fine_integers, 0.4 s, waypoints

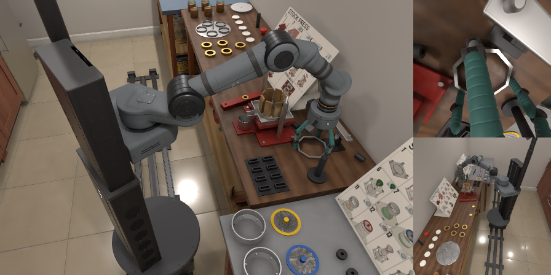R 554 -355 808, 0 0 -100, 76 -65 0, 110. Base. Camera -219 -708 1648, 42 55 -72, 79 -62 -1
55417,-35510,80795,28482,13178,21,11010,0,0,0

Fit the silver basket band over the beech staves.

55424,-35507,80708,28538,13058,20,10069,3,7,-2
